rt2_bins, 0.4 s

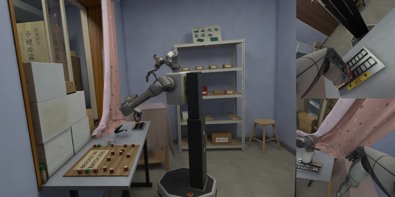R 407 -242 483, 0 0 -100, 100 0 0, 104, tips 9 -10 133, 25 112 135, 7 113 135, -11 113 131. L 516 -34 85, 28 -14 -95, 91 36 21, 8, tips 16 -34 134, 17 -68 135, 7 -48 68, -11 -47 60. Base. Camera -474 1725 598, 43 -89 -14, -90 -42 -7

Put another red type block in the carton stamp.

0 128 128 128 128 128 128 0 128 128 128 128 128 128 128 128 128 128 128 128 128 127 121 128 128 128 255 128 128 128 128 128 128 128 128 128 128 128 128 128 128 128
